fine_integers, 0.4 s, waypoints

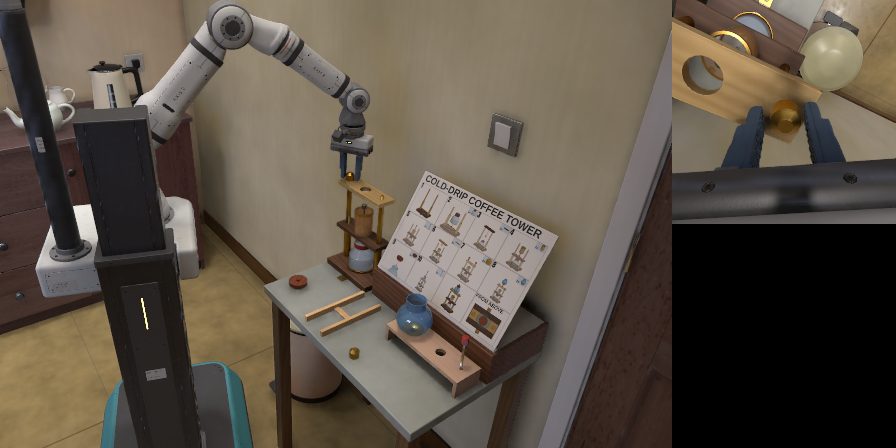R 95 -577 295, 0 0 -100, 63 78 0, 33. Base. Camera -1246 -141 929, 83 -25 -49, -27 -96 3
9464,-57666,29459,10433,29591,17,3263,0,0,0

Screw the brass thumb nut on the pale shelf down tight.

9462,-57667,29442,-3479,31224,-39,3263,0,0,0
